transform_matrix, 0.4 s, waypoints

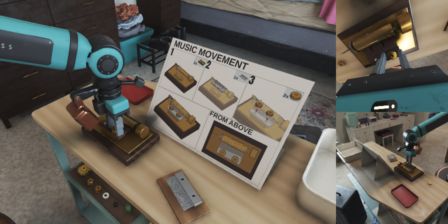R 664 -162 839, 0 0 -100, -1 -100 0, 34. Camera 443 -643 1304, 52 59 -62, 75 -66 1
matrix: 1.000 -0.011 0.002 0.664 -0.011 -1.000 0.000 -0.162 0.002 0.000 -1.000 0.839; gripper: 0.034

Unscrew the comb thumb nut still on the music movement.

matrix: 0.999 -0.047 0.001 0.665 -0.047 -0.999 0.000 -0.163 0.001 0.000 -1.000 0.839; gripper: 0.000
